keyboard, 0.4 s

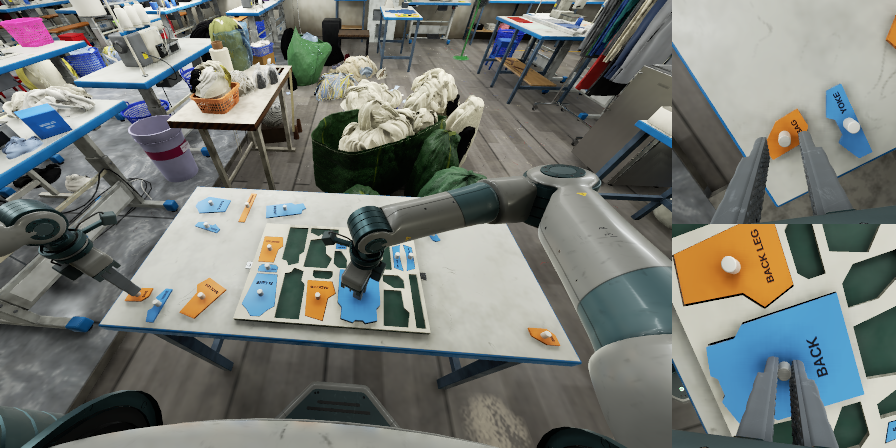R 64 589 275, 1 100 0, 51 -1 86, 13. L -549 576 281, 0 100 0, 91 0 -42, 32. Base. Head 4 49. Camera 626, 0 75 66, 100 0 0

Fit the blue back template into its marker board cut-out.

R> a1 f7 x13 L> d1 f21
